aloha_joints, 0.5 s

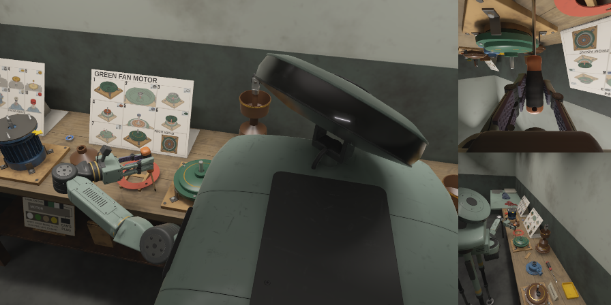R joints -97 70 46 44 53 113 82, 493 515 158, 70 -70 -17, 71 71 2, 32. Torso joints 594. Base. Camera -297 66 934, 74 16 -65, 22 -98 1
[-1.701, 1.220, 0.799, 0.761, 0.917, 1.980, 1.438, 0.26, 0.594, 0.000, 0.000, 0.000]

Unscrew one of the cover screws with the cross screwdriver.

[-1.791, 1.367, 1.031, 0.954, 1.010, 1.881, 1.420, 0.23, 0.594, 0.000, 0.000, 0.000]
